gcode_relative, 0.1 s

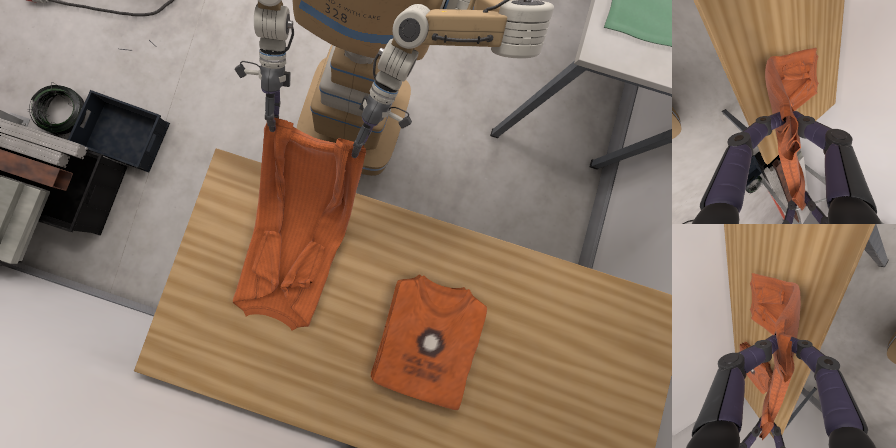R 465 -115 296, 67 11 -73, -72 -13 -68, 0, tips 0 -11 147, 0 6 148. L 464 109 296, 67 -12 -73, 72 -13 68, 1, tips 0 13 147, 0 -5 147. Base. Camera 750 141 1216, -10 -3 -99, -31 95 0

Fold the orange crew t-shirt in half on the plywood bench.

T1 G91 G1 X-0.6 Y0.3 Z6.6
T2 G91 G1 X-0.1 Y0.1 Z6.7 A0.0 B0.2 C0.0 S0.0
